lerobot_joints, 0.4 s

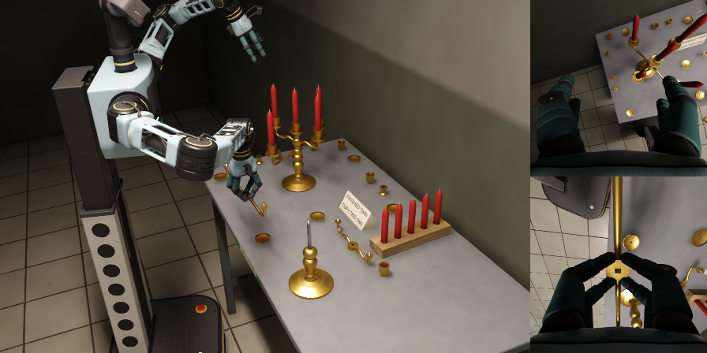R joints 84 52 -101 125 78 -79 52, 368 -155 948, 0 1 -100, 92 38 0, 5, tips 20 -11 129, 19 10 129, -19 9 129, -19 -11 130. L joints 149 70 -117 116 96 -92 130, 462 320 1260, 45 10 -89, 0 -99 -11, 112, tips 19 66 131, 19 -66 131, -19 -66 131, -19 66 131. Torso joints 769. Base. Camera 366 -1599 1828, 4 87 -50, 99 -9 -7
{"right_j1.pos": 84.3, "right_j2.pos": 52.3, "right_j3.pos": -101.3, "right_j4.pos": 125.1, "right_j5.pos": 77.8, "right_j6.pos": -78.6, "right_j7.pos": 51.8, "right_grip.pos": 4, "right_thumb_x.pos": 19.6, "right_thumb_y.pos": -10.7, "right_thumb_z.pos": 128.6, "right_index_x.pos": 18.6, "right_index_y.pos": 10.3, "right_index_z.pos": 129.1, "right_middle_x.pos": -18.6, "right_middle_y.pos": 8.8, "right_middle_z.pos": 129.4, "right_ring_x.pos": -18.6, "right_ring_y.pos": -10.8, "right_ring_z.pos": 129.5, "left_j1.pos": 148.8, "left_j2.pos": 70.0, "left_j3.pos": -117.2, "left_j4.pos": 115.8, "left_j5.pos": 96.3, "left_j6.pos": -91.9, "left_j7.pos": 130.2, "left_grip.pos": 100, "left_thumb_x.pos": 18.6, "left_thumb_y.pos": 66.1, "left_thumb_z.pos": 131.1, "left_index_x.pos": 18.6, "left_index_y.pos": -66.1, "left_index_z.pos": 131.0, "left_middle_x.pos": -18.6, "left_middle_y.pos": -66.1, "left_middle_z.pos": 131.0, "left_ring_x.pos": -18.6, "left_ring_y.pos": 66.1, "left_ring_z.pos": 131.0, "t1.pos": 768.6, "forward.pos": 0.0, "left.pos": 0.0, "turn_left.pos": 0.0}

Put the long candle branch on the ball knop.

{"right_j1.pos": 90.5, "right_j2.pos": 63.2, "right_j3.pos": -95.5, "right_j4.pos": 114.9, "right_j5.pos": 88.1, "right_j6.pos": -85.2, "right_j7.pos": 29.3, "right_grip.pos": 0, "right_thumb_x.pos": 18.5, "right_thumb_y.pos": 8.7, "right_thumb_z.pos": 118.1, "right_index_x.pos": 18.6, "right_index_y.pos": -20.8, "right_index_z.pos": 107.6, "right_middle_x.pos": -18.6, "right_middle_y.pos": -22.5, "right_middle_z.pos": 107.6, "right_ring_x.pos": -18.6, "right_ring_y.pos": 21.1, "right_ring_z.pos": 107.6, "left_j1.pos": 148.8, "left_j2.pos": 70.0, "left_j3.pos": -117.2, "left_j4.pos": 115.8, "left_j5.pos": 96.3, "left_j6.pos": -91.9, "left_j7.pos": 130.2, "left_grip.pos": 100, "left_thumb_x.pos": 18.6, "left_thumb_y.pos": 66.1, "left_thumb_z.pos": 131.1, "left_index_x.pos": 18.6, "left_index_y.pos": -66.1, "left_index_z.pos": 131.0, "left_middle_x.pos": -18.6, "left_middle_y.pos": -66.1, "left_middle_z.pos": 131.0, "left_ring_x.pos": -18.6, "left_ring_y.pos": 66.1, "left_ring_z.pos": 131.0, "t1.pos": 768.7, "forward.pos": 0.1, "left.pos": 0.0, "turn_left.pos": 0.0}
